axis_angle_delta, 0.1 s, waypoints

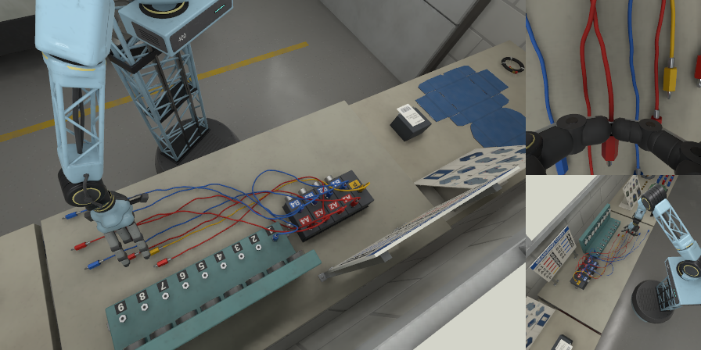R 365 -611 62, 11 -7 -99, 81 -58 13, 0, tips 0 -14 157, 30 106 172, 0 8 160, -30 107 170. Base. Camera 796 -588 907, -19 40 -89, 84 54 6

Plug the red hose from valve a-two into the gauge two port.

position: 0.5 0.4 1.2; rotation: 0.29 -0.65 -0.70 6.0; thumb: 0.0 1.2 -0.7; index: 0.0 0.4 -0.2; middle: 0.0 -2.0 -1.3; ring: 0.0 -0.4 0.2
base: 0.0 0.0 0.0
